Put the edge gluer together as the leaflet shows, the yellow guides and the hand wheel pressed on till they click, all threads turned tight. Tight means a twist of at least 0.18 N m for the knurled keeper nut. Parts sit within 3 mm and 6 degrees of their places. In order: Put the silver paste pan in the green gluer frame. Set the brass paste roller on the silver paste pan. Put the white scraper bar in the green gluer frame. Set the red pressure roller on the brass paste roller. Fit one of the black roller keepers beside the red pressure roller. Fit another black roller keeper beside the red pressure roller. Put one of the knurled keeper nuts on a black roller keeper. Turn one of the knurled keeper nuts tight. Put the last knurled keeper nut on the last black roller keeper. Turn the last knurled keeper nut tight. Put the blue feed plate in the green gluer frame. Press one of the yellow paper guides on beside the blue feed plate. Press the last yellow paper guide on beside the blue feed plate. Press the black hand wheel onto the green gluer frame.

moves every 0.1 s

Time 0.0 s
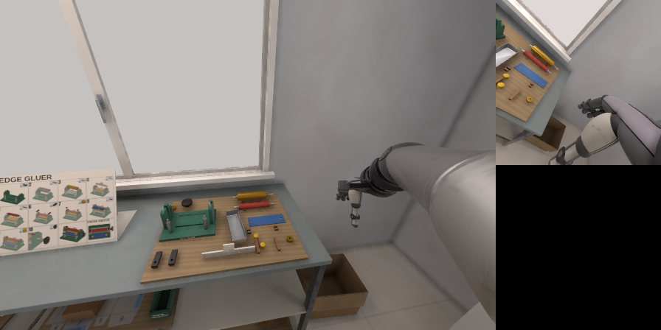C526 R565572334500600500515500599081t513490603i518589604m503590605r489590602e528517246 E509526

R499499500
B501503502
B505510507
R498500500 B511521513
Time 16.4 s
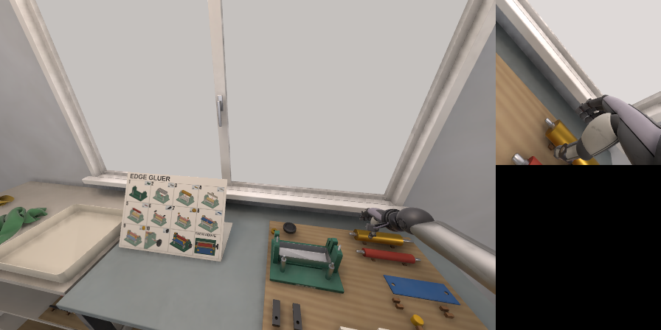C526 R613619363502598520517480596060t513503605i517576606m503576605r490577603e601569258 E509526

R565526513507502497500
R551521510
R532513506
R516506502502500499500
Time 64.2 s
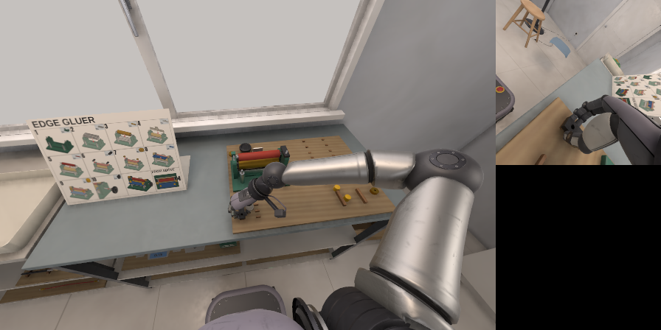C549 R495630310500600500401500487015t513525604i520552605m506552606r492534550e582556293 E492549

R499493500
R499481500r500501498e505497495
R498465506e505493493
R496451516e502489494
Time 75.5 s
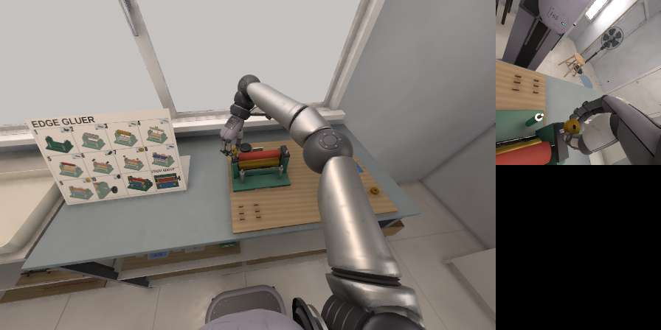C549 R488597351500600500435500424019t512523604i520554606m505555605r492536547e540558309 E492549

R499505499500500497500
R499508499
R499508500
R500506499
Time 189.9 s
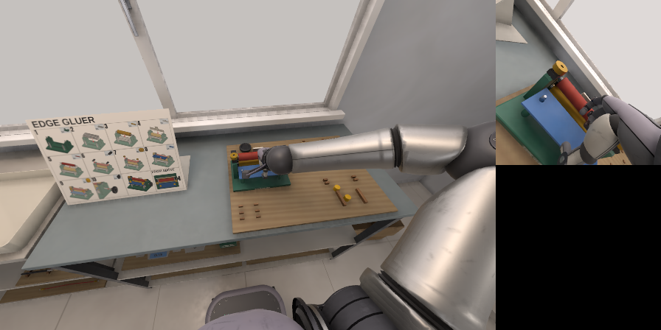C549 R513610344497599512487487598035t513507595i513572595m505536561r491534553e578537285 E492549

R500481492
Rm500500501
R499494498
hold
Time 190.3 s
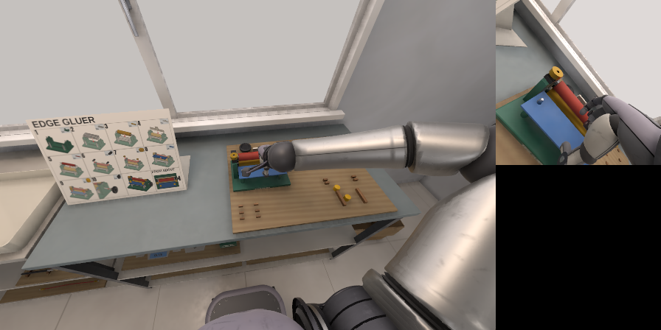C549 R513606342497599512487487598035t513507595i513572595m505536562r491534555e579535282 E492549

R499499499
hold
Ri500501500
Rt500498502i500503503m500500504
Rt500494507i502508508m499503519
Rt501488509i504513509m498521536
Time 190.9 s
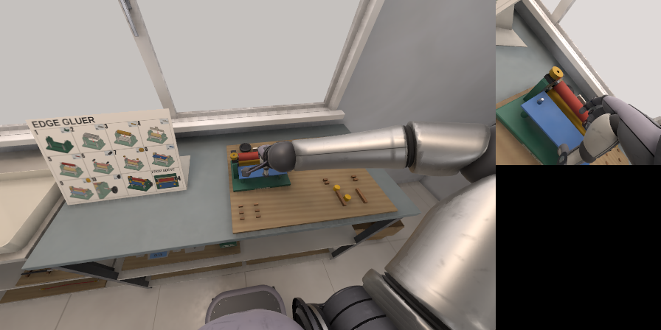C549 R513606342497599512487487598043t513502599i514579601m505537575r491534555e579535282 E492549

Rt501486506i506512506m499541536
Rt500489502i505505503m501549523
Rt499495500i503502500m502532507
Rm501517500
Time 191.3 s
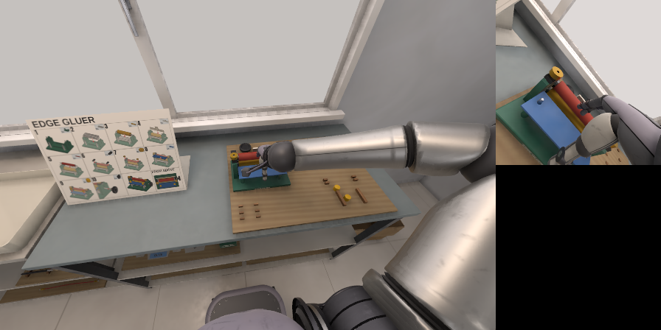C549 R513606342497599512487487598081t513490603i519587605m505585606r491534555e579535282 E492549

hold
R500497499500499500500t500504501i501497500m500496500
R506487499500495500500t500511501i501489500m500488500
R514477499499490499500t500513501m500488500
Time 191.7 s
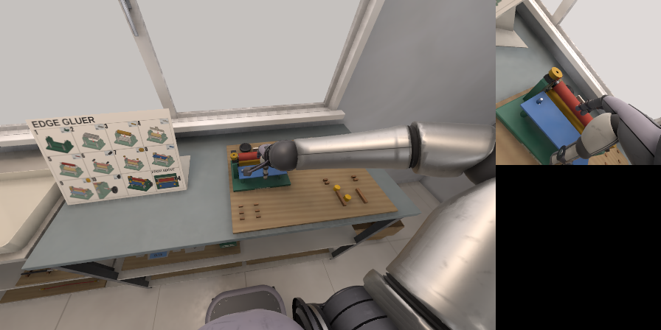C549 R514604342497599512484488598069t513497605i520578607m505580605r491534555e580535281 E492549

R529475498498480499500t500512500i500493499m500488500
R541480497498471499500t500511500i500492499m500488500e550533461
R550490496498463499500t500511500i500489500m500488500e557557462
R553498496498460499500t500510500i500489500m500495500e551573469
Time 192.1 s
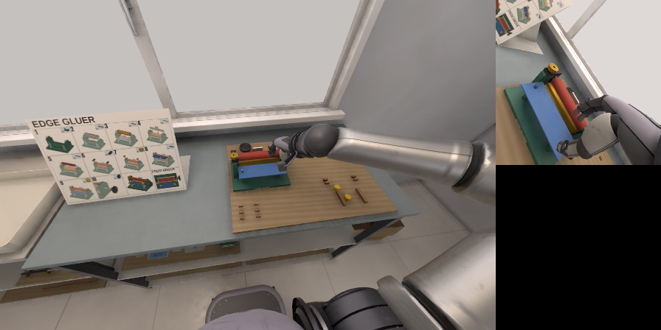C549 R527598341495600508455491589043t513511605i520567605m505566605r491534555e593542270 E492549

R556506496498457498500t500504500i500495500m500495500e539576476
R559512496498454497500t500503500i500497500e525563482
R564517495499451497500m500498500e514543487
R566520495499450497500t500508499i499494499m500496499r500500499
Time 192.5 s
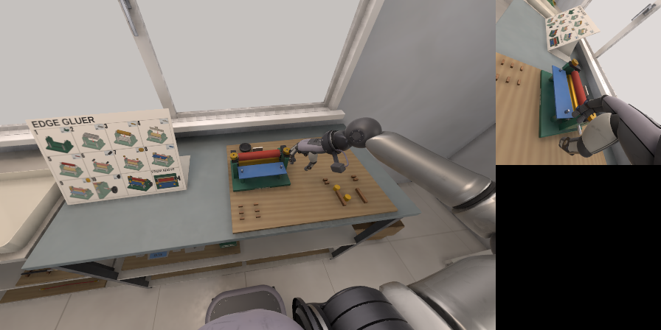C549 R546602340495600502418495557035t513515605i520563605m505563605r491534555e604564263 E492549

R566522494499449498500t500501500i500499500m501500500r500500501
R566525495500449497500i500501500
R566528495500449497500m500501500r500500501
R565531495501449497500
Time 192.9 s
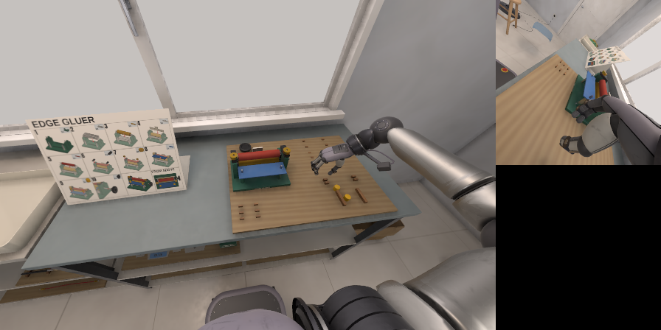C549 R568611338497600500400497506033t513516605i520562605m506562605r491534556e603564266 E492549

R560533495501453497500
R549532496501461497500
R535527497501472497500
R519518498500483498500
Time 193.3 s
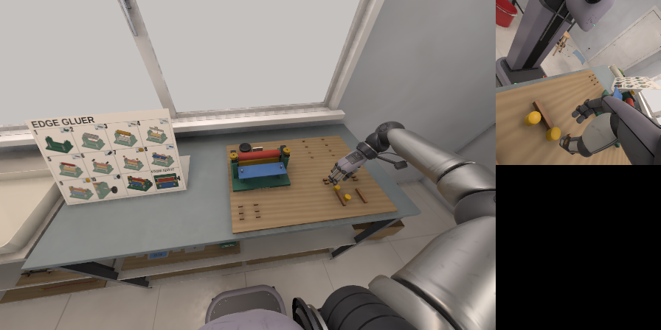C549 R583621337499600500406499466034t513516605i520563605m505562605r491534556e598562275 E492549

hold
hold
hold
hold
R499508499
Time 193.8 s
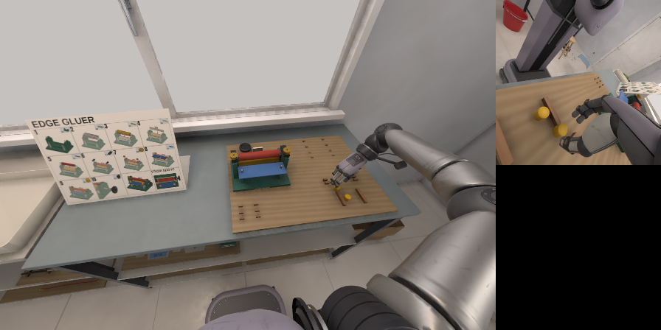C549 R585622337500600500408500461034t513516605i520563605m505562605r491534556e597563278 E492549

R499516499500501499500
R499522499
R499522499
R499515500
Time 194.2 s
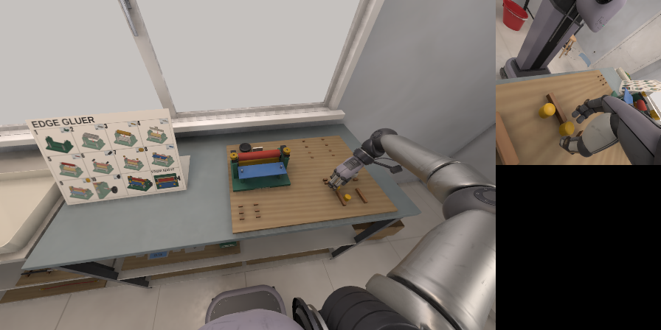C549 R585628337500600500408500462034t513516605i520563605m505562605r491534556e596564279 E492549

hold
hold
R499500499t500506500i500496500m500496500
Rt500513500i500488500m500489500
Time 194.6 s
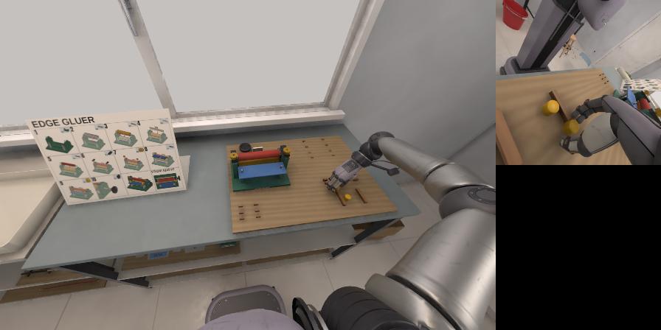C549 R584630337500600500407500462032t513517605i520562605m505561605r491534556e596565279 E492549

Ri500488500m500489500
Rt500504499i500498500m500499500r500500499
Rt500507497i499497498m500499498r500500498
Rt501513495i499494497m500496497r500500497
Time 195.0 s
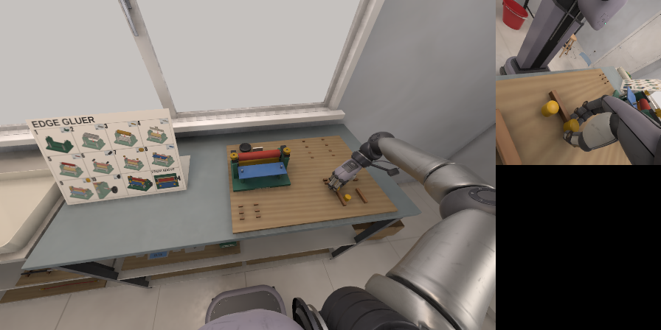C549 R584630336500600500407500462016t513526604i520555606m505555605r491534555e596565279 E492549

Rt501511496
Rt501507498m500495499r500500498
Rr500500498
Rr500500498
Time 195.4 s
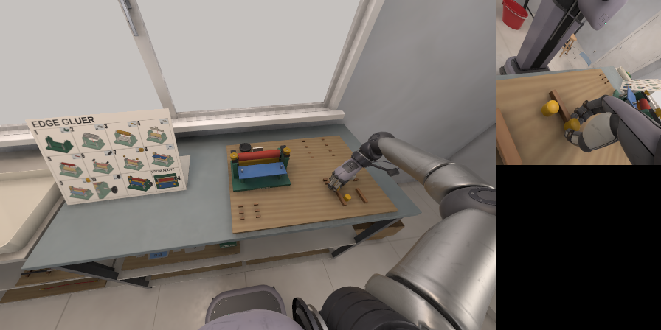C549 R584630336500600500407500462014t513528603i520555605m505554605r491534552e596565279 E492549

Rt500507498r500500498
hold
Rr500500498
R499493499
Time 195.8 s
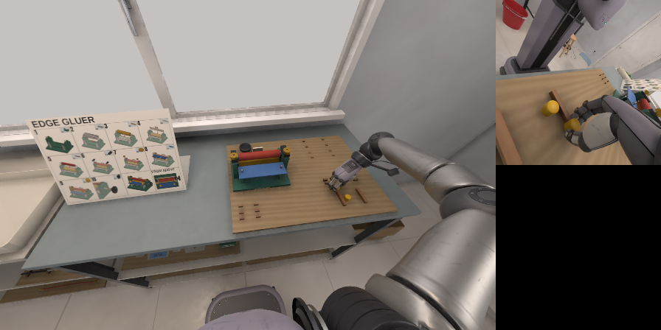C549 R584630336500600500407500462014t513528604i520555605m505554605r491534550e596565279 E492549

R499481500
R489470501501502500500r500501498
R473462505501507500500
R454460508500512500500
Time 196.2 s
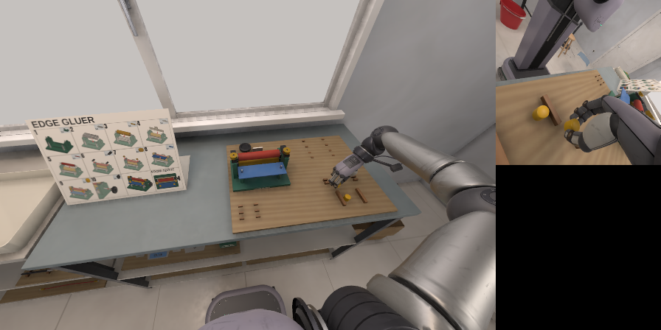C549 R582623337500600500407500464014t513528604i520554605m505554605r491535548e597562277 E492549

R438460512500517500500e499486497
R427462514500520500500i499496499r500501499e496486501
R421465515500522500500
R419469515500523500500t501509497i499495499m500495498
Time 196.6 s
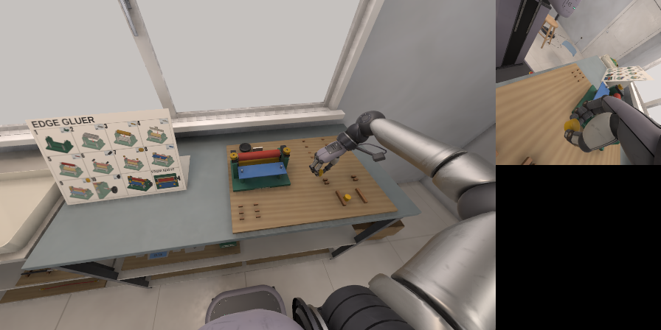C549 R561611342501600500401501483014t513528604i520554605m505554605r491536547e596557277 E492549

R418473516500523501500t501511496i499494498m500494497r500501500
R424482515500521501500t501513496i499493498m500493497
R437492512500517501500t501512496
R456500508501512501500
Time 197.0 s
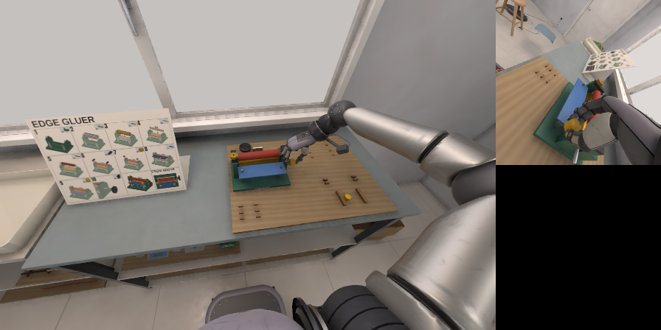C549 R537604347501600500400501507013t513528604i520554605m506553604r491536547e590550282 E492549

R475502504501507501500
R489502501t501510497i499495499m499495498
Rt501507498i499496499m499496498
hold
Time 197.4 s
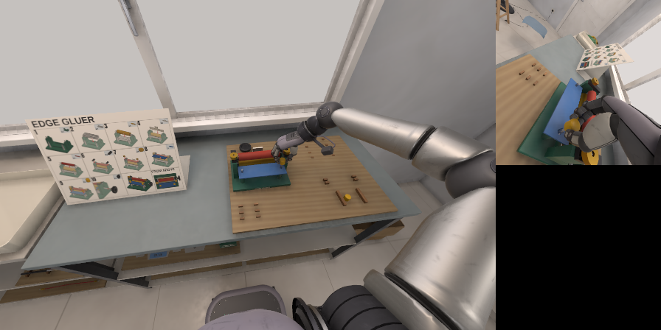C549 R531605348500600500401500513013t513528604i520554605m505553604r491536547e588548283 E492549

hold
R500507500499500501500t500508498i499495499
R502514501497500502500
R502518501
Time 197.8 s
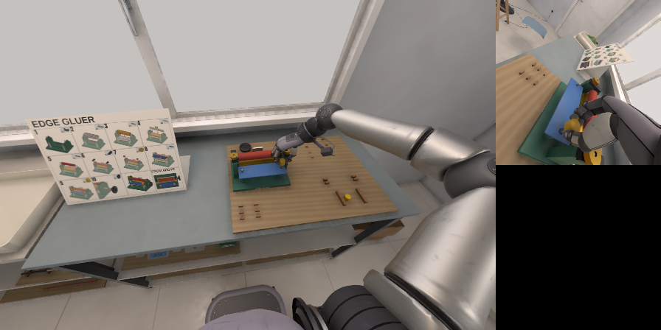C549 R531607348500600499401500513013t513527604i520554605m505553604r491536547e588549284 E492549

R501517501
R499511500
R499506499
hold
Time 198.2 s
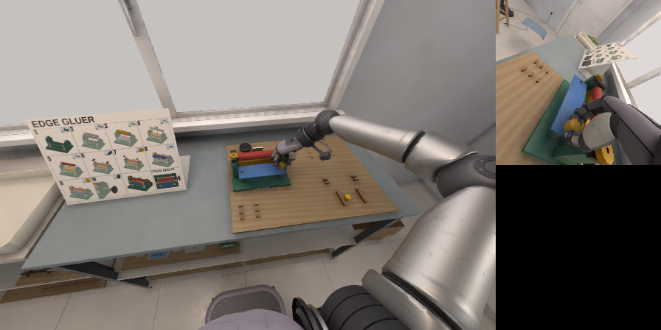C549 R531611348499600498401499513013t513527604i520554605m505553604r491536547e588551285 E492549

hold
hold
R499502500t501512496i499494498m500494498
R499505500t502520492i498489496m500490496r500500501
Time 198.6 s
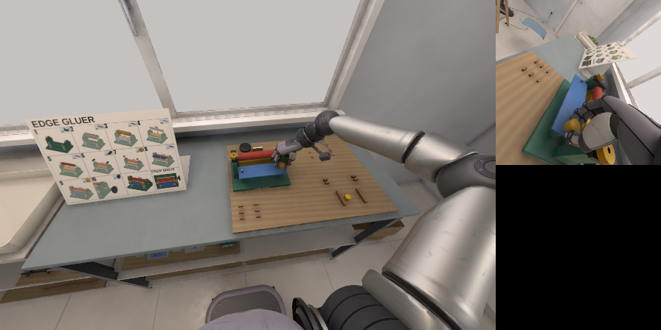C549 R531612348499600498401499513013t513527604i520553605m505553604r491536547e588551285 E492549

R499508500t502524490i498488496m500489496
R500510500t503527488i498486495m500487495
R500510500t503530485i498485494m500486494
R500510500t504533482i497483493m500485492r500500499
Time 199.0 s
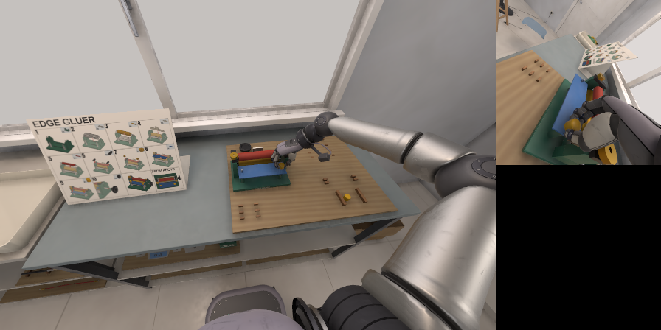C549 R531613349498600498401498513011t513528604i521552604m505552604r491536548e588552286 E492549

hold
Ri496484494m499484493
R500506499t504533481m498485493
R500502499
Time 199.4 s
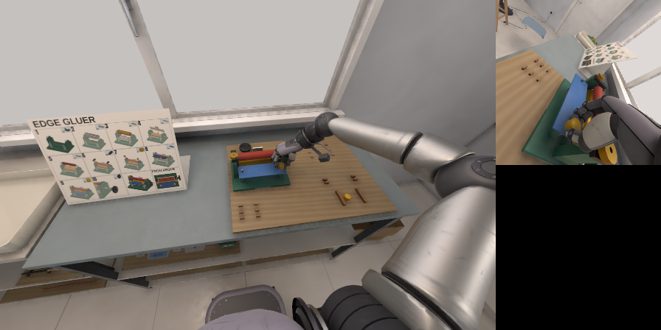C549 R531613349498600499401498513011t513529603i520553605m504552604r491536547e588552286 E492549

R499498500t505532482m500485493
R498495501t505530483
R498495501
Rt504529485m502486493
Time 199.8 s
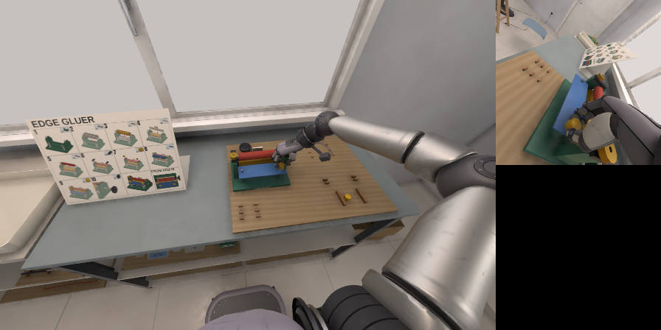C549 R532612348499600497401499513010t513530603i520554605m503552604r491536547e588551285 E492549

Rt504528485i498483493m501487493
Rt503527486
Rt502526487i497485494m500488494
Rt502525489
Rt501513496i498493498m501494498
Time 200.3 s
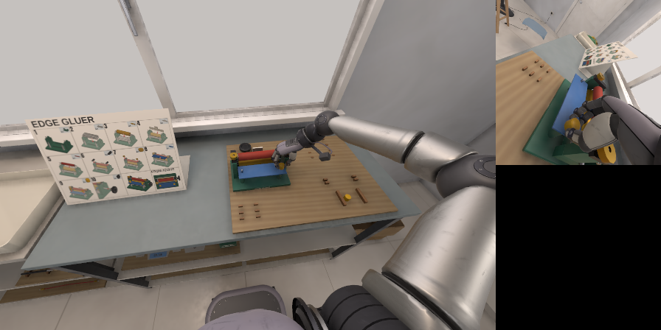C549 R531612348499600497401499513011t513529603i521553605m504552604r491536547e588551285 E492549

R499496499t500501500i501499500m499500500
R499496499t500499499i501501500m499502500
Rt500499499i500502500m499503500
Rt500498499i500504500m500504500
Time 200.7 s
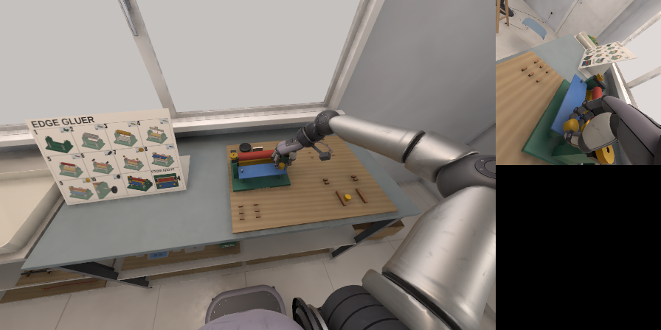C549 R531611348498600498401499513016t513526604i522555605m503554605r491536547e588551285 E492549

Rt500492500i500508500m500508500r500499502
Rt500490500i499507500m501506500r500499504
Rt500493501i499503500r500499504
Ri499500500m501501501r500499505
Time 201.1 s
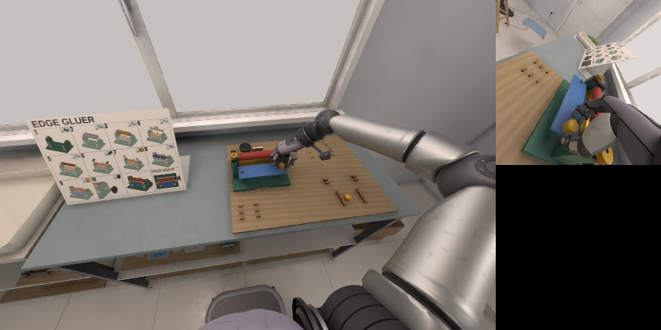C549 R531611348499600498401499513032t513517604i521562605m504561605r491535550e588551285 E492549

Rr500499504
R499493499m501500500r500499504
R499481499m501500500
R505472497500504500500
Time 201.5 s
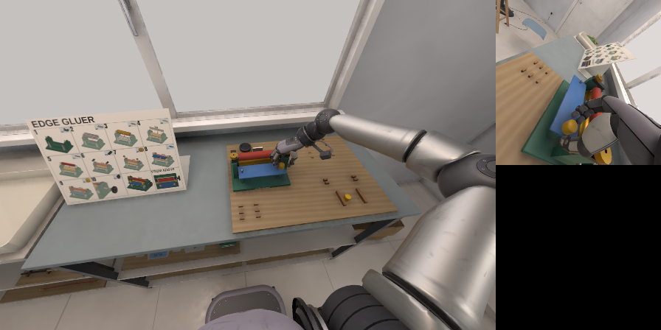C549 R531610348499600498401499513032t513516604i520561605m505561605r491534555e588550284 E492549

R515471493500511500500e516497479
R533480487500521500500i500501500m500501500
R552493480501533499500
R564506475501540499500m500501500e548548436
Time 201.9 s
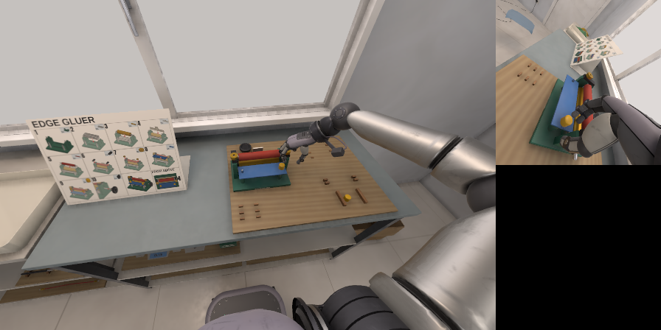C549 R541603345499600498405499531033t513517604i520562605m505562605r491534555e595551275 E492549

R565516473501543499500e545582435
R564524473501544500500e530607441
R565529475500546499500e514606443
R571531474500548499500e500590441
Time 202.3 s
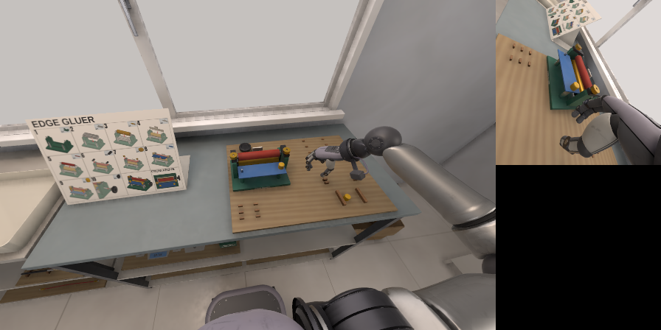C549 R560609337498600500429498571033t513516604i520562605m505562605r491534555e607579255 E492549

R576533472500549498500e492569440
R572532472499545498500e488553446
R561529476499538498500e487537458
R545522483499528498500e489525471
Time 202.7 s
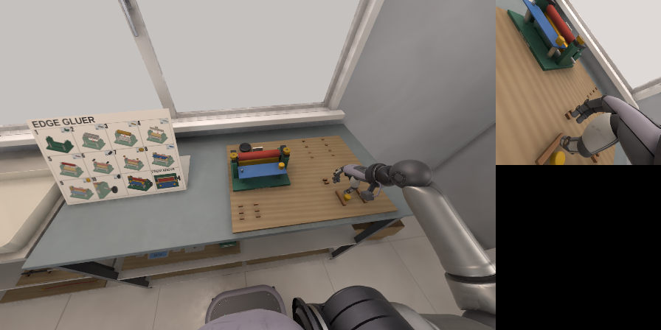C549 R583619329499600501472499596033t513517604i520562605m505562605r491534555e604599238 E492549

R527513490499517498500e494512483
hold
hold
hold
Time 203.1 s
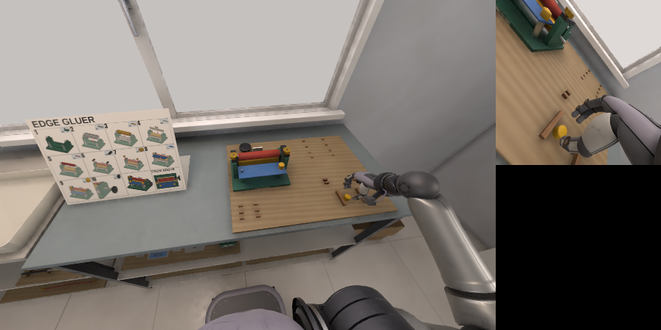C549 R590622326500600500487500599033t513517604i520562605m505562605r491534555e602602234 E492549

hold
R499503500500506500500
R499506500500513500500
R499510500500519500500
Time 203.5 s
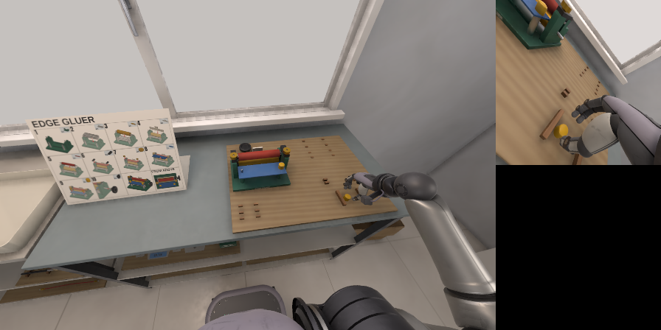C549 R590623326500600500495500600033t513517604i520562605m505562605r491534555e602602233 E492549

R499513500500520500500
R499517500500516500500
R499520499500511500500
R500515499e496506498
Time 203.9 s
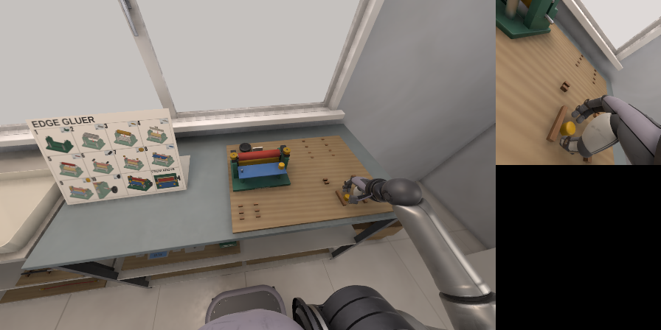C549 R590629326500600500512500599033t513517604i520562605m505562605r491534555e602603232 E492549

hold
hold
R499501500t500504500i499496500m500495500
Rt500512500i499488500m500488500
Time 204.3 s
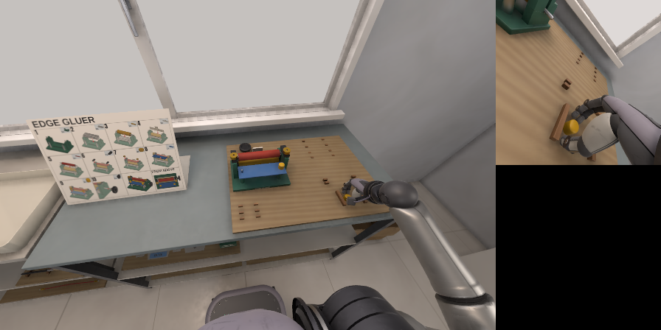C549 R590630326500600500513500599029t513519604i520560605m505560606r491534555e601604231 E492549

Ri500488500m500488500
Rt500505499i500497499m500498499
Rt500510497i499497499m500497498r500500498
Rt501516494i499494497m499494496
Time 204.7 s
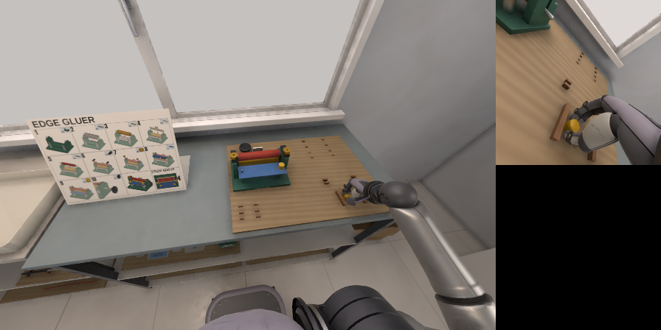C549 R590630326500600500513500599015t513527604i520554605m505554605r491534554e601605231 E492549

Rm499492497r500500498
Ri499492498m500492497r500500498
Ri498492498m500492497r500500498
Rr500500498
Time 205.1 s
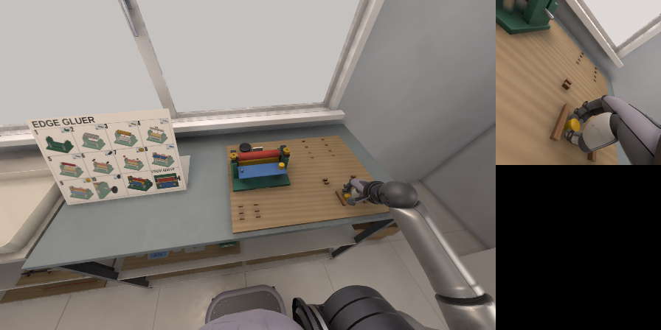C549 R590631326500600500513500599013t513528603i520553605m505553605r492534552e601605231 E492549

Rr500500498
hold
Rr500500498
R499493500
R498482501r500501498
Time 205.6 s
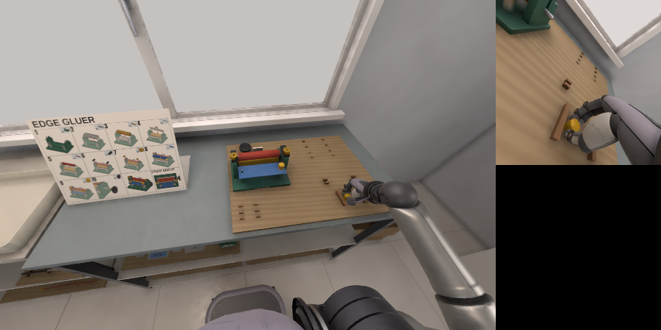C549 R590630326500600500513500599013t513528603i519553605m505552605r492534549e601604231 E492549

R489472502
R473467505
R453467508
R436467512t501513496i499492497r500501499
